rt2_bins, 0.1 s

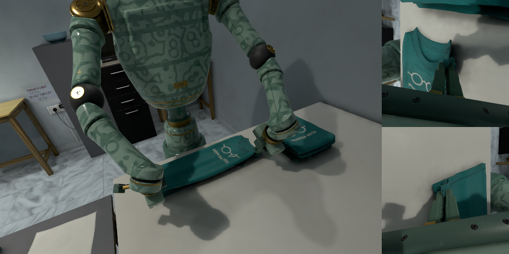R 387 -230 792, -53 -1 -85, -85 0 53, 5. L 385 195 792, -54 0 -84, 84 0 -54, 4. Base. Camera 878 -210 1311, -81 25 -53, 37 92 -14

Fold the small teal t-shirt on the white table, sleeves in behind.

0 131 128 126 128 128 128 241 130 128 125 128 129 128 241 128 128 128
